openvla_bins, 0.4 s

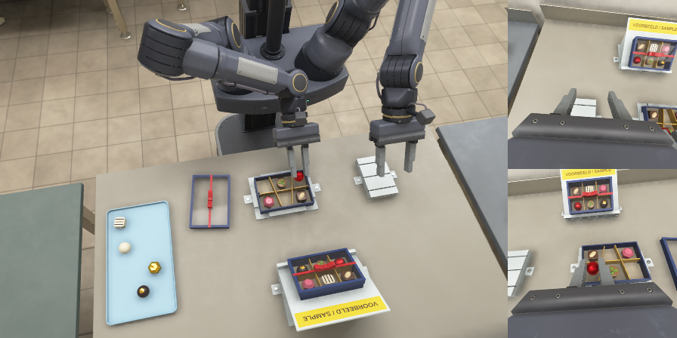R 120 7 872, 13 97 21, -98 16 -11, 22. L 335 0 797, 10 92 37, -98 15 -11, 60. Camera 851, 3 -45 -89

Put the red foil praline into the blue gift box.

128 129 129 128 128 128 46 128 128 128 128 128 128 138
